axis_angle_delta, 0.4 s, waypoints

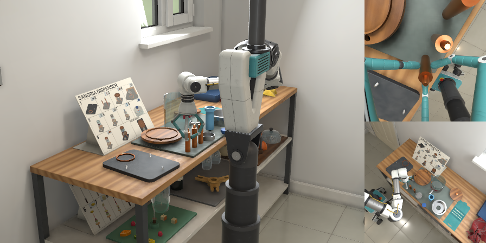R 404 -350 52, 0 0 -100, -99 13 0, 25, tips 0 -18 168, 16 10 168, -18 10 167. Base. Camera -539 1436 846, 45 -83 -32, -88 -48 -1

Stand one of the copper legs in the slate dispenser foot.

position: 0.0 0.0 0.3; gripper: 0.5; thumb: 0.0 1.1 -0.6; index: -1.2 -0.7 -0.7; middle: 1.2 -0.7 -0.6
